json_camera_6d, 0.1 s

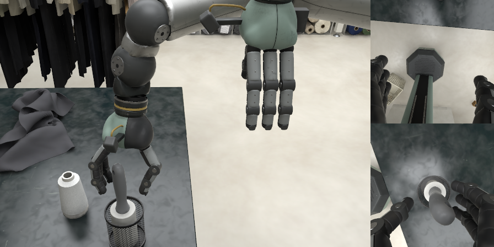R -117 117 681, -12 94 33, -98 -16 8, 65, tips 0 -38 145, 23 37 147, 0 44 147, -23 36 147. L 113 -49 553, -2 82 58, -5 -58 82, 126, tips 0 76 145, 23 -74 147, 0 -74 147, -23 -74 147. Camera 667, 2 -82 -58
{"right": {"position": [-0.117, 0.117, 0.681], "rotation": [-0.124, 0.317, -0.940, -0.985, -0.156, 0.077], "gripper": 0.065, "thumb": [0.000, -0.038, 0.145], "index": [0.023, 0.037, 0.147], "middle": [0.000, 0.044, 0.147], "ring": [-0.023, 0.036, 0.147]}, "left": {"position": [0.113, -0.049, 0.553], "rotation": [-0.998, 0.016, -0.055, -0.054, -0.576, 0.815], "gripper": 0.126, "thumb": [0.000, 0.076, 0.145], "index": [0.023, -0.074, 0.147], "middle": [0.000, -0.074, 0.147], "ring": [-0.023, -0.074, 0.147]}}

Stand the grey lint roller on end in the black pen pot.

{"right": {"position": [-0.117, 0.097, 0.670], "rotation": [-0.124, 0.318, -0.940, -0.985, -0.156, 0.077], "gripper": 0.072, "thumb": [0.000, -0.043, 0.145], "index": [0.023, 0.041, 0.147], "middle": [0.000, 0.046, 0.147], "ring": [-0.023, 0.040, 0.147]}, "left": {"position": [0.113, -0.049, 0.553], "rotation": [-0.998, 0.015, -0.056, -0.054, -0.577, 0.815], "gripper": 0.126, "thumb": [0.000, 0.076, 0.145], "index": [0.023, -0.074, 0.147], "middle": [0.000, -0.074, 0.147], "ring": [-0.023, -0.074, 0.147]}}
